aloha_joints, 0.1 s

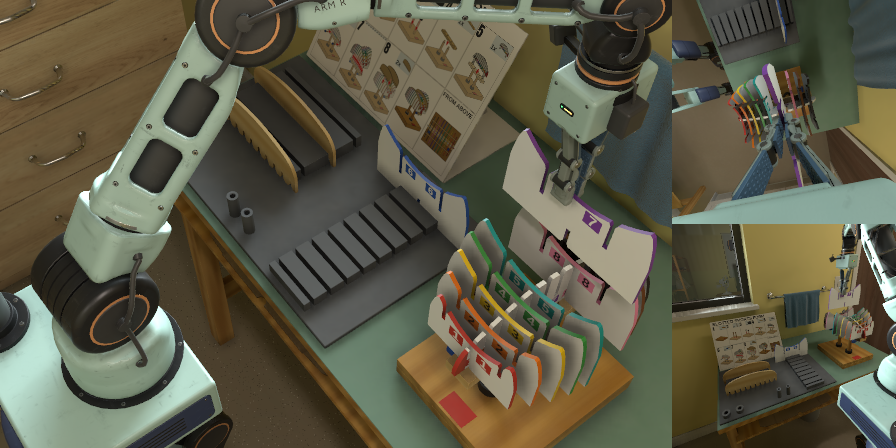R joints -3 34 -45 68 23 87 53, 538 -219 407, -1 0 -100, 100 -1 -1, 5. Torso joints 378. Base. Camera -65 -584 1195, 36 49 -80, 80 -60 -1
[-0.044, 0.601, -0.777, 1.179, 0.406, 1.519, 0.918, 0.04, 0.378, 0.000, 0.000, 0.000]

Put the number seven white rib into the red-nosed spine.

[-0.043, 0.613, -0.768, 1.245, 0.411, 1.442, 0.898, 0.00, 0.378, 0.000, 0.000, 0.000]
